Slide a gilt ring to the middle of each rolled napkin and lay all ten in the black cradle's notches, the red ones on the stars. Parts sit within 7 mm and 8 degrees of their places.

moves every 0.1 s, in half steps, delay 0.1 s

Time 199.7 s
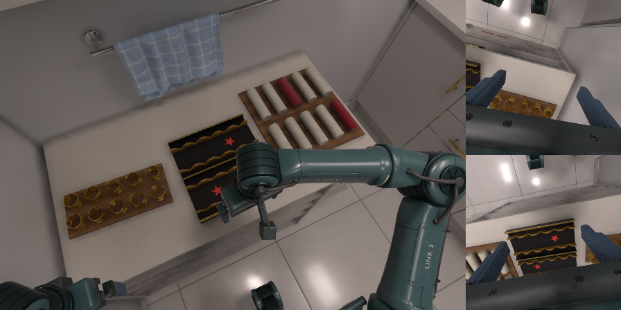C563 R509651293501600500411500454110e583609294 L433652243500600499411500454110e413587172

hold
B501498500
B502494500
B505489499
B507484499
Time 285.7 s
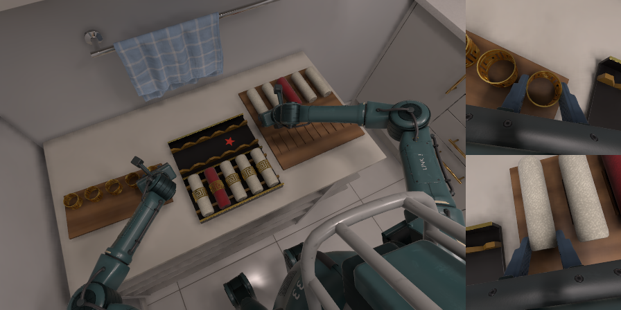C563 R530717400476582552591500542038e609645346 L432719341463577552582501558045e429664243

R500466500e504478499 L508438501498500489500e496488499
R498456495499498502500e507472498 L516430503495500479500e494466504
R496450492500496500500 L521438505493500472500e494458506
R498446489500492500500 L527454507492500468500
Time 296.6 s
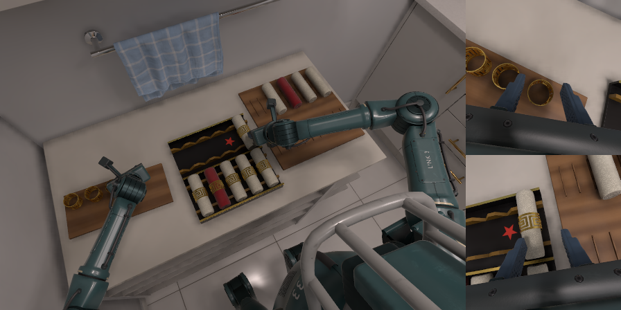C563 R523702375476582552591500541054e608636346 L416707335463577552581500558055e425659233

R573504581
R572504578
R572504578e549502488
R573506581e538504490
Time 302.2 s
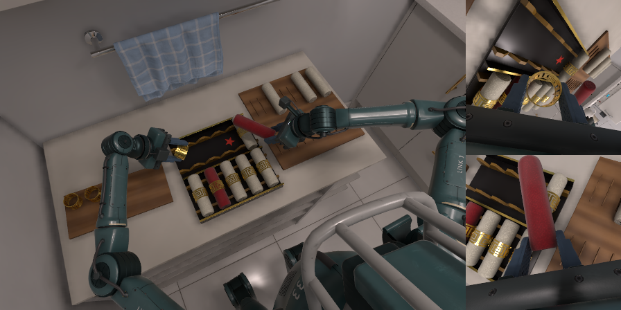C563 R528693362450582526545499589038e630634340 L462694350564571530538437568045e437663259

R457494430499474502500 L553488512494500464500
R460492433500476500500 L555488507494500468500
R466492441500480500500 L554492502493500472500e513516507
R475496455500486500500 L545494499495500479500
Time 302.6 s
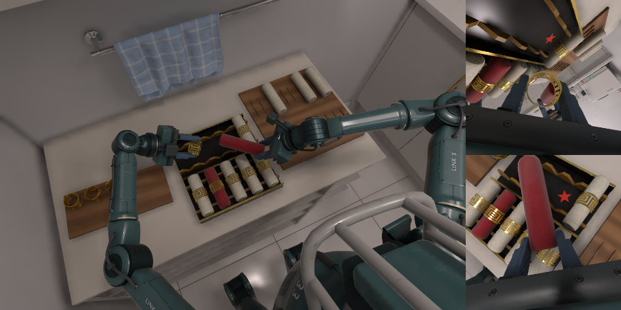C563 R519691348446582516528499596038e624632342 L474692353580554526522433571045e441667264

R486498474499490502500 L529498495498500487500
R493500489 L514498496
hold
hold
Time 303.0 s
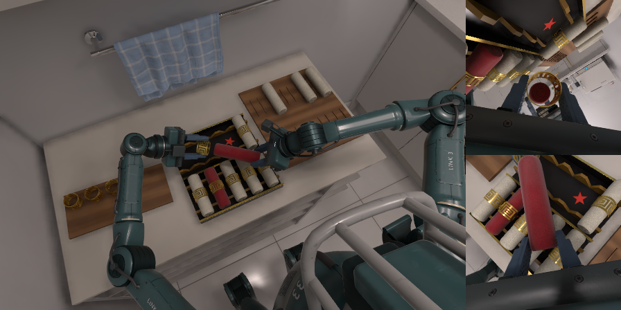C563 R516691343444582513522500598038e621632343 L479691352584548525516433572045e442670264

R500498500
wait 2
L503500499
L507500498
L517500495
L525500494
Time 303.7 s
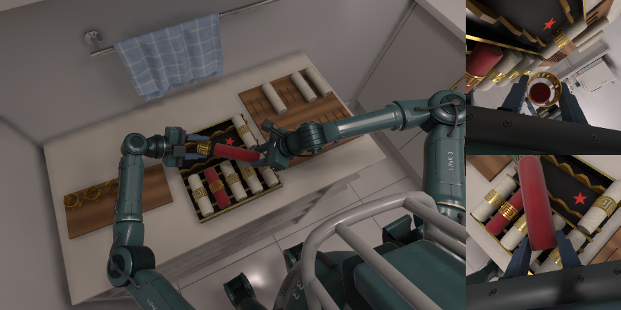C563 R516691343444582513522500598038e621632343 L480691352584548525517433572045e442670264

L530500494
L534498493
L542500489
L548500489
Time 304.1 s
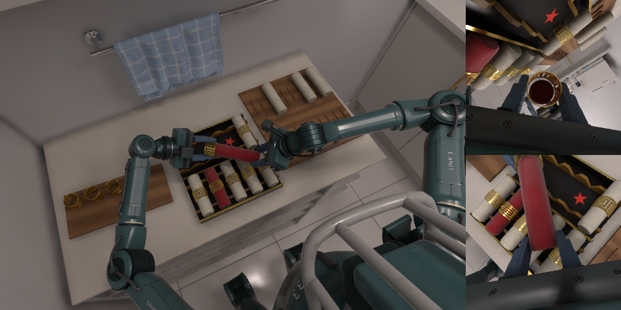C563 R516691343444582513522500598038e621632343 L486691350584548525516433572045e442672262

L550500490
R500500500500500500500 L551500488e498504495
L551500488
L546498489
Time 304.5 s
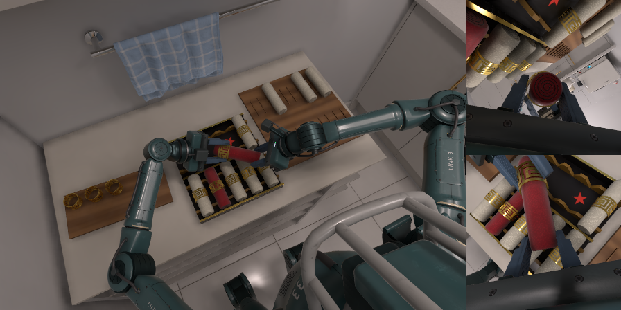C563 R516691343444582513522500598038e621632343 L497691348584548525517433572045e442674260

L537500492
L523500495
L511500498
L504500499500500500517
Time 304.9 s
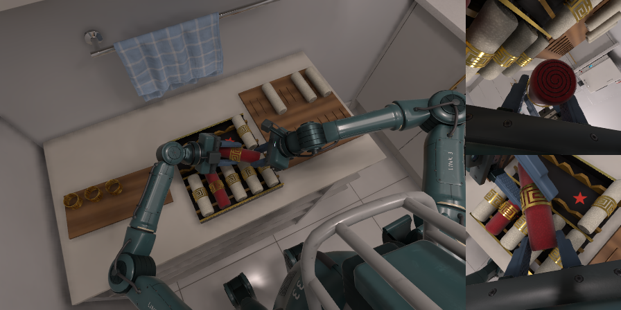C563 R516691343444582513522500598038e621632343 L505691346584548525516433572045e442675260

hold
hold
hold
hold
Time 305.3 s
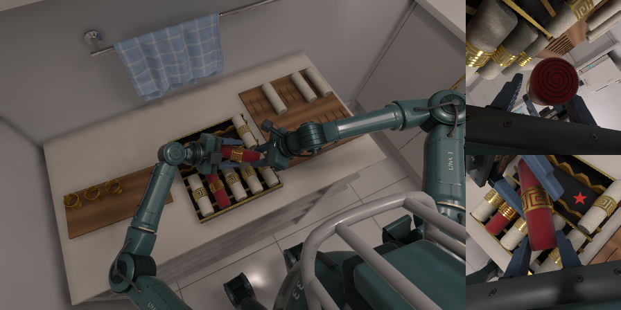C563 R516691343444582513522500598038e621632343 L506691346584548525516433572062e442675260

hold
L489494496499500502500
L475486493501500504500
R497500501500504500500 L453478488503500510500
R496502505500508500500 L436476482504500514493
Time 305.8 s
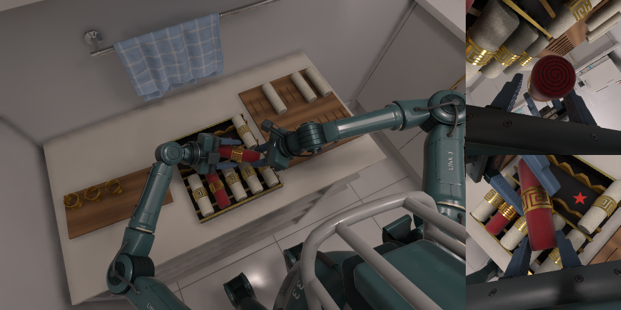C563 R516691343444582513522500598038e621632343 L503690345583549525517433572062e441674259

R492506512500514500500 L424484482503500520500e469464474
R487508519500522500500 L421496483505500527500
R484510522500530500500 L419508482508500532500
R483512524500534500500e464498506 L421516483508500537500
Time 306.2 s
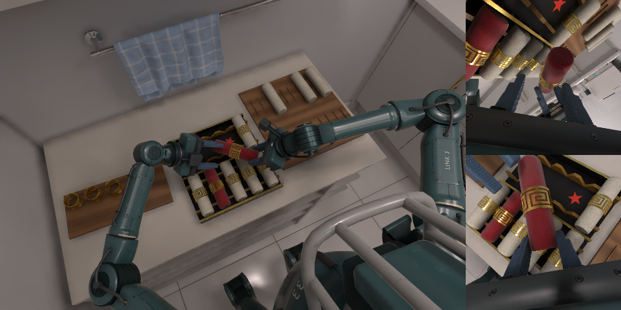C563 R515692345446582518532500595038e618632344 L488687342575560527527434570055e435667254

R483512524500534500500 L421518485508500539500
R482512526502534501500 L421516485508500537500
R483514524502534501500 L421516485508500537500
R482512526499534502500 L420516487508500539500
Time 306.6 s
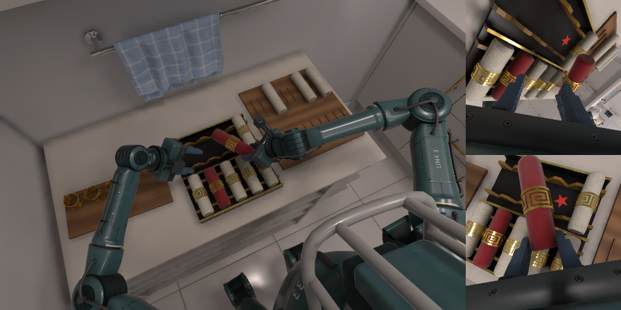C563 R511695350453582532555500583038e609633345 L471690338556576532545439566055e430663248

R483512524499534502500 L420516487508500539500
R483512524500534500500e455502501 L418514486508500537500e485480471
R483512524500534500500e452502498 L419514484508500537500e487480472
R485514524502532501500e452508498 L421512485508500537500
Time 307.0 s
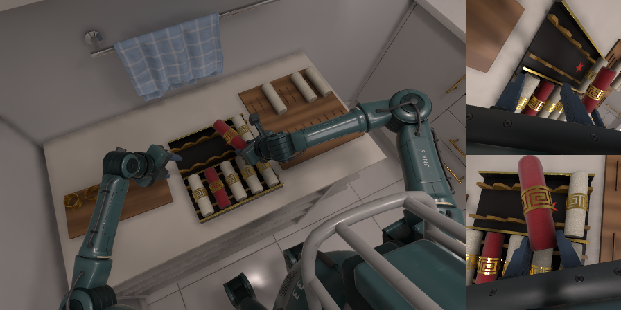C563 R507698355462582542575500566038e600635346 L453694335533587537560450562055e427659242

R486518523502530501500e455512497 L426512487507500534500
R486520523500528500500 L434510487506500530500
R488518515500520500500 L450508491505500523500
R492510510500512500500 L470502494504500514500
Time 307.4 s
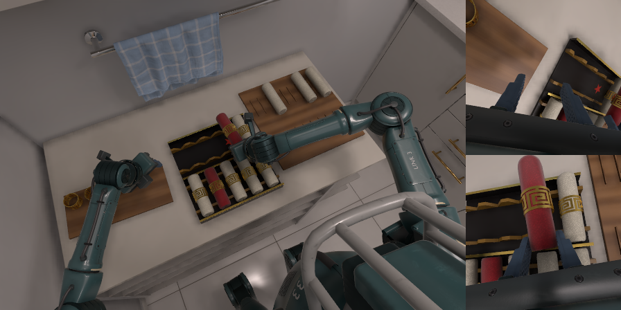C563 R504702361473582550588500547038e591637345 L437696332511590542571464560055e425657235

R498506506 L488502498
L496502499499498502500
L500500500
hold
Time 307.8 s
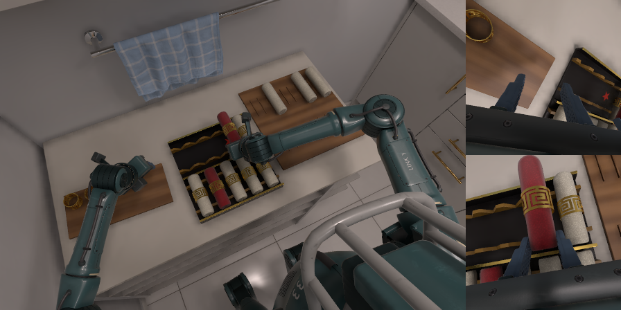C563 R503703362476582552591500542038e588638345 L433697331505590543573468560055e424656234

hold
hold
R499506497 L491504501501500504500
R499516497 L479508499503500510500
R499530497500502500500 L461514497505500517500
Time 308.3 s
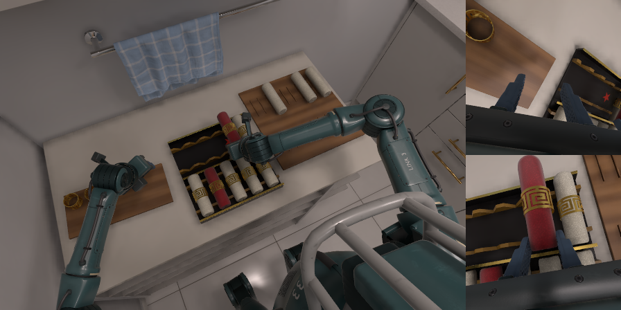C563 R503704362476582552591500542038e588638345 L433697332503590543574469560055e424656234

R501540498 L444516495505500523500
R501540498 L436518494505500527500
R500534500 L434520496506500530500
R500524500 L434520496506500530500
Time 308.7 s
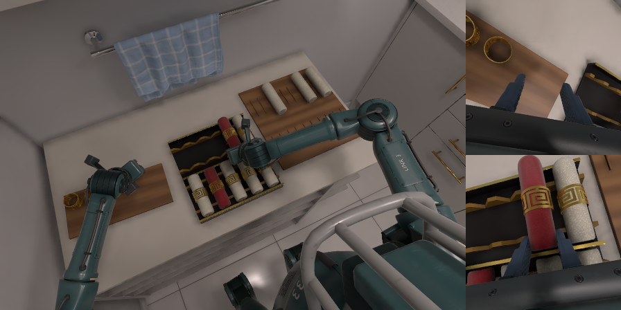C563 R503711361476582552591500541038e587643345 L422700331490588546578478559055e424657231

R500516500 L434520494506500530500
L436518494507500528500
R500502500500500500510 L442516496506500525500
L455512497503500520500
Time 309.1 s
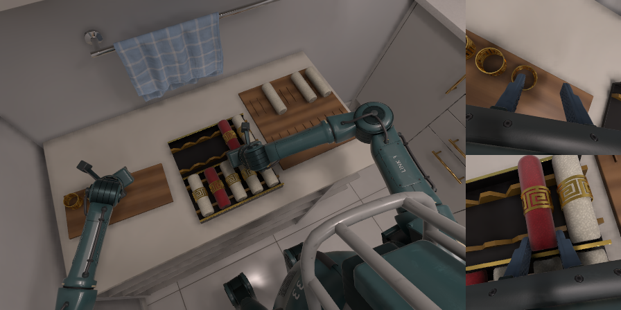C563 R503715362476582552591500541038e586645345 L408705330471581551581493558055e424658227

L471508498504500514500
hold
L498502499
L500500500
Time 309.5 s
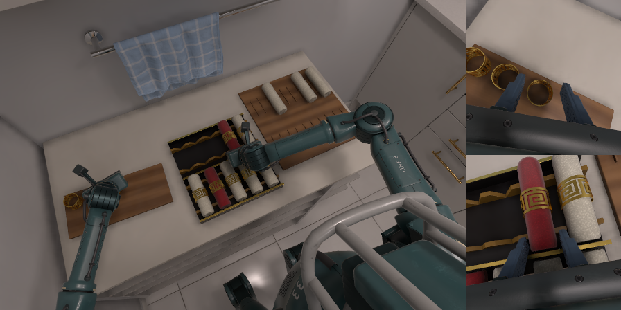C563 R503715362476582552591500541048e586645345 L401707330463577552582500558055e424659226

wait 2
R500494500
R500482500
R500462500e506472500
R503448503500500500506 Le499494502
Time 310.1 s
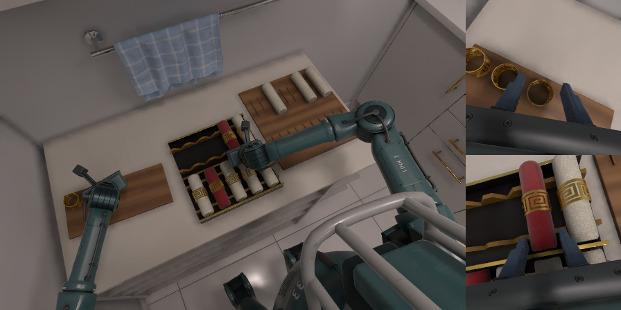C563 R503713361476582552591500541048e586644345 L401707329463577552582500558055e424659226

R517446519
R532452537
R548474555
R558490569
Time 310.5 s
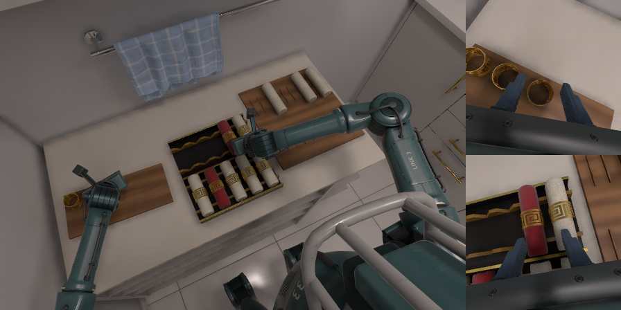C563 R508702367476582552591500542054e591637345 L401707329463577552582500558055e424659226

R566502576
R569504580502500501500
R569506580
R569506580
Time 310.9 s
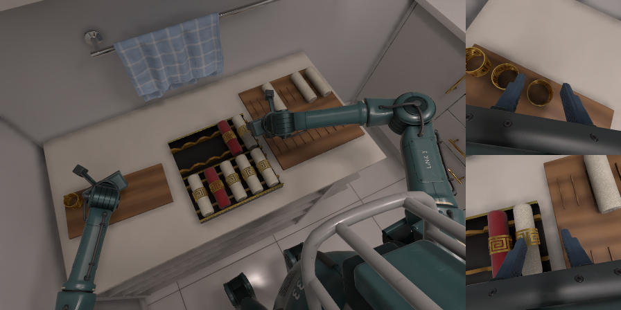C563 R522702383476582552591500542054e606638346 L401707329463577553582500558055e424659226

R569506580e549502494
R568504579
R563506573501500498500
R558510565
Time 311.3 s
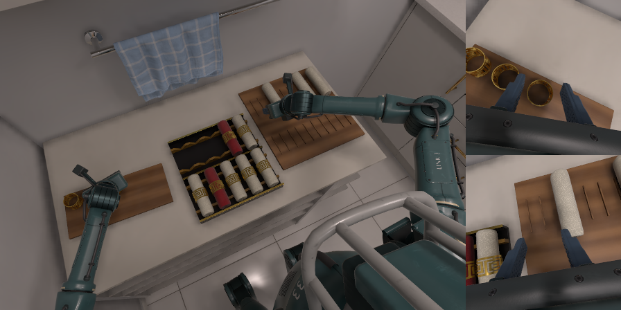C563 R537703400476582552591500542054e617639345 L401707329463577553582500558055e424658226

R541510546
R526508528
R511504512
hold
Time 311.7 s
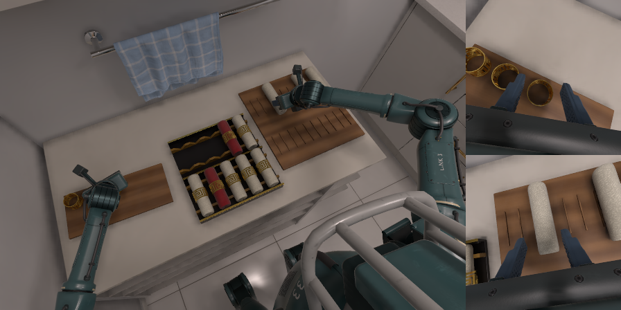C563 R545705409476582552591500542054e620641344 L401707329463577552582500558055e424658226

hold
R501506498 L500508500
R501516496 L500516500
R502530494 L502530501
R503540492 L502540501
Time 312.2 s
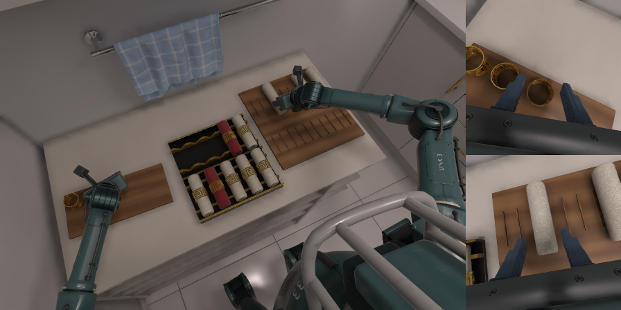C563 R545707409476582552591500542054e621642344 L401708330463577553582500558055e424659226

R503542492 L500542500
R502538494e497510501 L501538498
R501528496 L501526498
R501516498 L500516500
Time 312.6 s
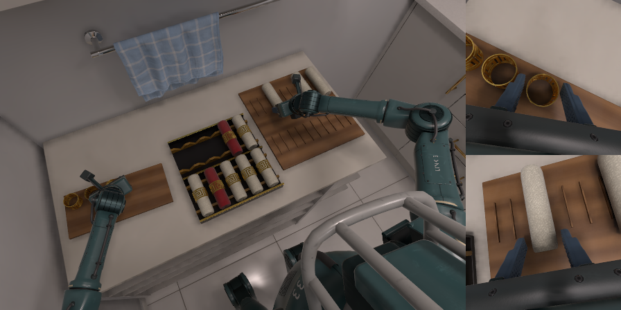C563 R545715408477582552591500542054e620645344 L401717330463577553582500558055e425662227

L500508500
L500504500
hold
R500500500500500500473 L500500500500500500479
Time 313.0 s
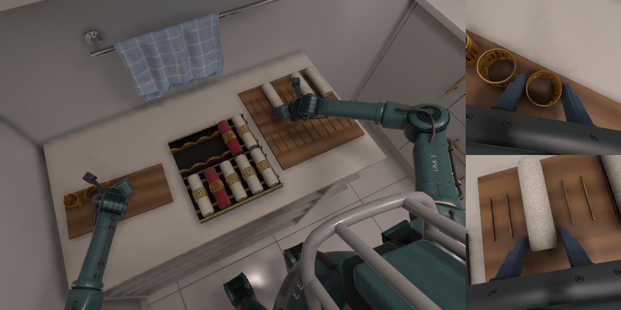C563 R545718407477582552591500542054e620646344 L401719329463577552582500558055e425663227

hold
hold
hold
hold
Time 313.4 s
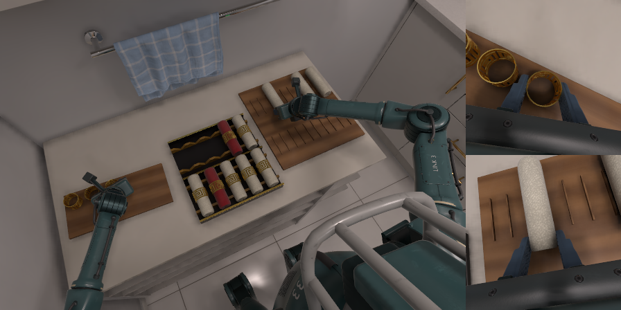C563 R545718407477582552591500542038e620646344 L401719329463577552582500558045e425663227

hold
R500496500 L500492500
R500490500 L502480501
R500476500 L506456502499500496500
R499466497 L511438504498500489500
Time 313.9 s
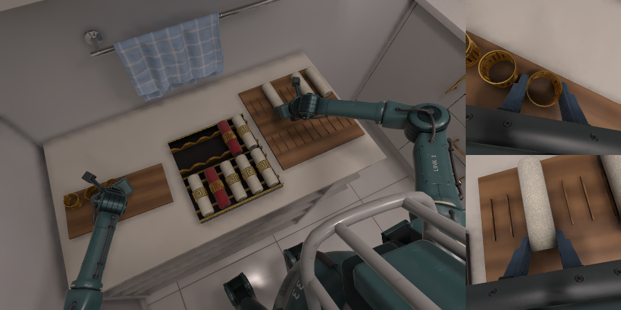C563 R545717407477582552591500542038e620645344 L401717330463577553582500558045e425663227

R498456495502498501500 L523430506495500479500
R496450492502494501500 L536438511493500472500
R494444487500492500500 L549456517492500468500
R490446481500492500500 L558476521493500466500
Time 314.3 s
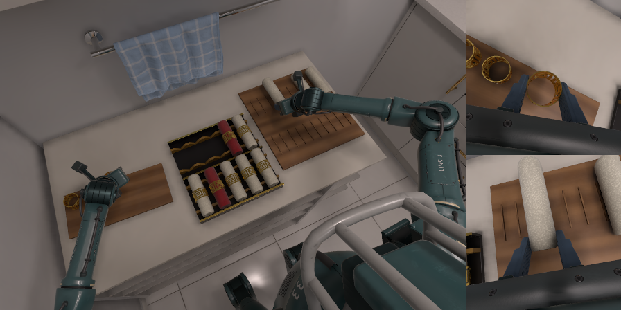C563 R545708406475582552590500544038e622642344 L406704331474583550581490558045e424658229

R485454471500488500500 L563488520492500463500
R482464462500482500500e513476494 L565492521492500463500
R477476452500478500500 L566494523492500463500
R472486441500476500500 L566494523492500463500
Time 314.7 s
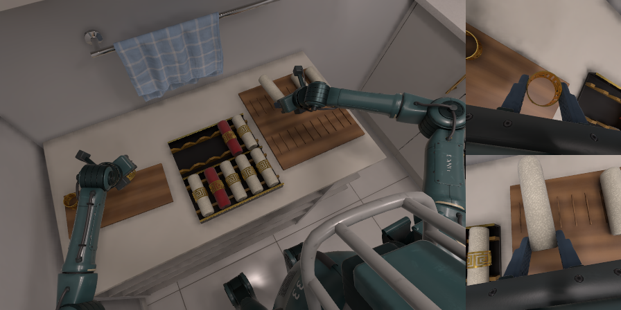C563 R542698400471582549585499552038e625637342 L419700335497589545576473559045e425657236

R470494436500476500500 L566494523492500463500e512500538
R470494434497474501500 L567492521492500463500
R470494434497474501500 L567492521492500463500
R470492436500474500500 L566492523494500464500
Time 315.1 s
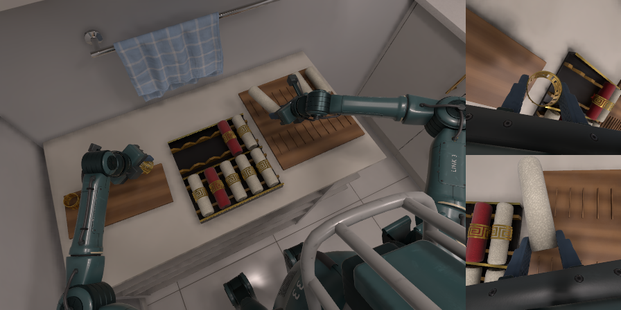C563 R536696387462582543574500567038e627636342 L434698340522589539566457562045e428658244

R470492436500474500500 L564492523494500464500
R470492434500474500500 L565492521492500463500
R472494435500474500500 L566490523492500463500
R472494435500474500500e491488501 L566488523492500463500
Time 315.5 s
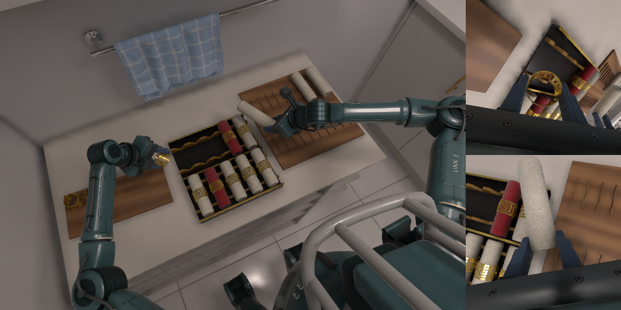C563 R529694373455582535560500580038e628635341 L448696345546582534552444564045e432661252

R470494434500474500500 L564488523492500463500
R470492434500474500500 L564488523494500464500
R472492435497474501500 L565490521491500465500e525512530
R472494435497474501500 L565488519491500465500e524510528
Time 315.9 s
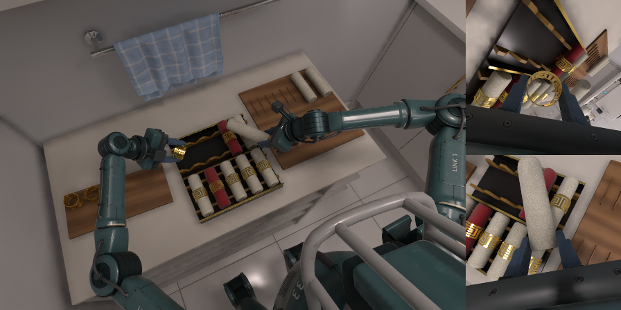C563 R523693359449582526543499590038e625633342 L462694350567569529536436568045e438664260

R473494439500476500500 L564488512494500468500
R477494445500478500500 L563492503495500471500
R484494461500484500500 L547496498497500480500
R490496475500490500500 L531496496498500487500
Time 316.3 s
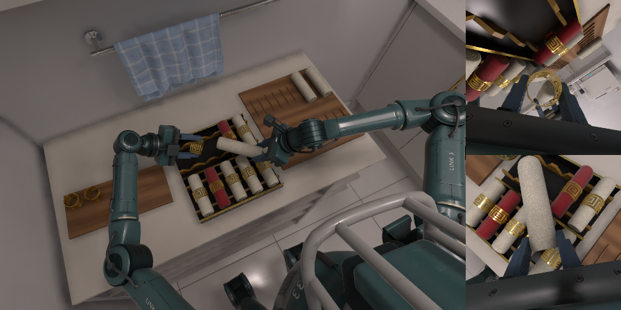C563 R518691346445582515526500596038e622633343 L475691353581552526520433572045e442668264

L514498496498500493500
R499500497
R500500500499500502500
hold
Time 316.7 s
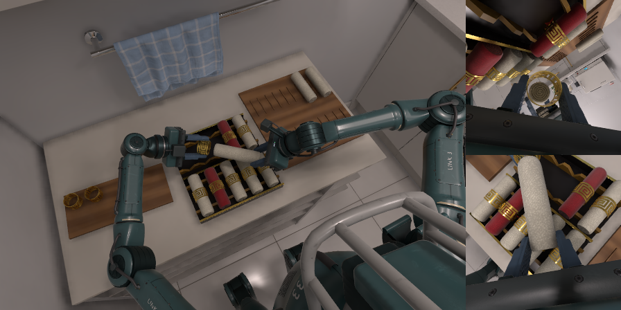C563 R516691343445582513522500598038e620632343 L480691352584547525516433573045e442670264

R500500500
L500498500
L503498499
L507498498
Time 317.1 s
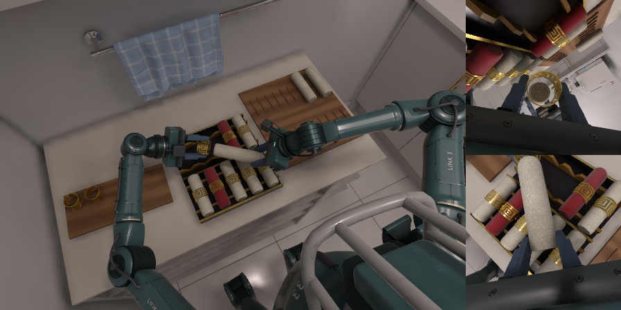C563 R516691343444582513522500598038e621633343 L480691352584548525516433573045e442670264

L514500496
L523500495
L530498494
L535498491
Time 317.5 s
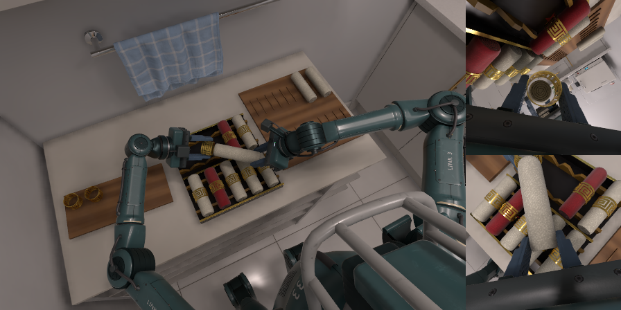C563 R516691343444582513522500598038e621633343 L484691351584548525516433573045e442671263

L542500489
L548500489
L550500490
L551500488e498504495
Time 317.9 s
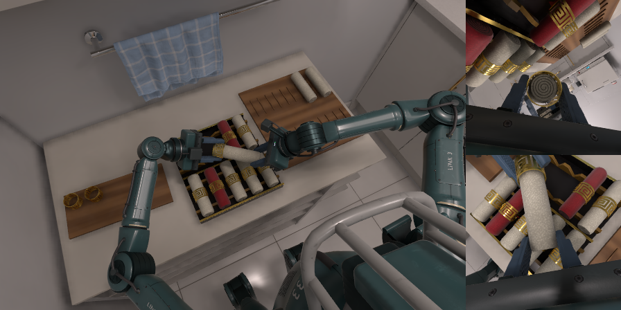C563 R516691343444582513522500598038e621633343 L493691349584548525516433573045e442674261

L548500489
L544498490
L535500491
L523500495
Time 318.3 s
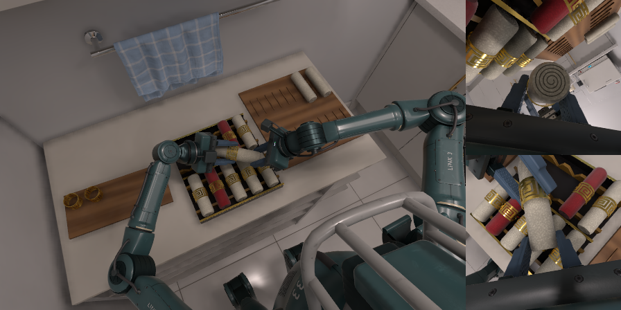C563 R516691343444582513522500598038e621633343 L503691346584548525516433573045e442675260

hold
L503500499502500501517
hold
L500500500500500500500
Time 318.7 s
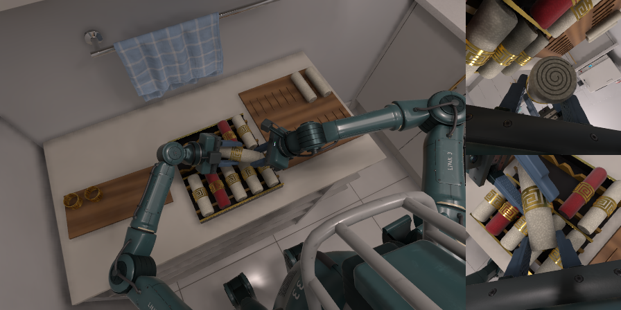C563 R516691343444582513522500598038e621633343 L505691346584548525516433572053e442675260

hold
hold
hold
L491494497501500503500
L477486494501500504500
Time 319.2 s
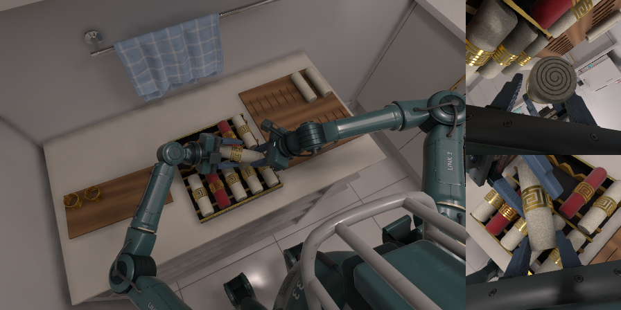C563 R516691343444582513522500598038e621633343 L505691346584548525516433573062e442675260

R497500501500504500500 L453478488501500509500
R492502504500508500500 L433476480504500514493
R483506507500516500500 L417486477505500521500e466466469
R474508512500522500500 L410496479505500527500e468462470
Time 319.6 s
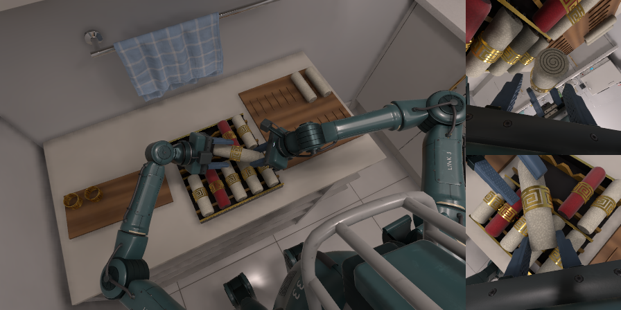C563 R516691343445582514525500597038e620633343 L496687343581553526520433571062e438672257

R471512515500528500500 L410506479505500534500e472466471
R469512517502532501500 L410516479508500537500e475474468
R466512518502534501500 L407518480508500537500e478476467
R464512517500534500500 L407516480508500537500e480476467
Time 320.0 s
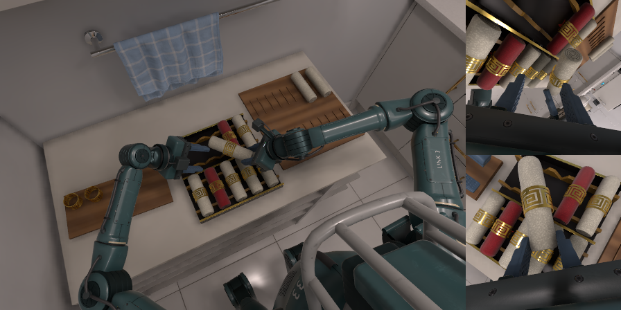C563 R510694346449582525544500590038e610633345 L477688339566569529536436568055e432665249

R466514518500534500500 L407516480508500539500e482478468
R468512518502534501500 L407516480508500539500e483480469
R469510517502534501500 L407516480508500537500e484482467
R467512516499534502500e439504493 L407516480508500537500
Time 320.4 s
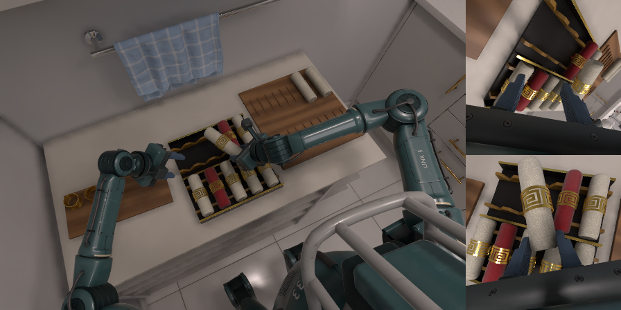C563 R502696350457582538565499576038e597635346 L456692335545583534553445564055e428660242

R467514516499534502500 L405514481508500537500
R466514518500534500500 L407512482506500536500
R467518516500532500500 L413512482507500534500
R469520515502528501500 L423510483506500532500
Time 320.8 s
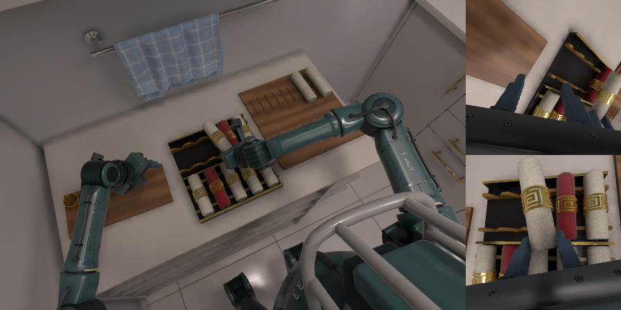C563 R495699353468582547583500556038e584636344 L436695331522589539566457561055e425657235

R478516509502520501500 L443508486505500523500
R487510506500512500500 L465504492504500514500
R494506504 L484502497502500507500
hold
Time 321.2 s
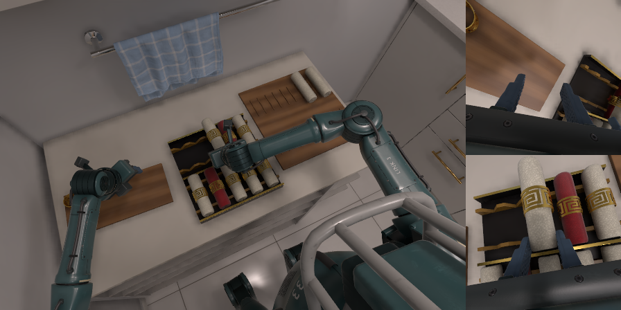C563 R490703355476582552591500542038e575640341 L423696328506590543573467559055e424657230

R500500500502500501500
hold
hold
R498506499 L490502499501500504500
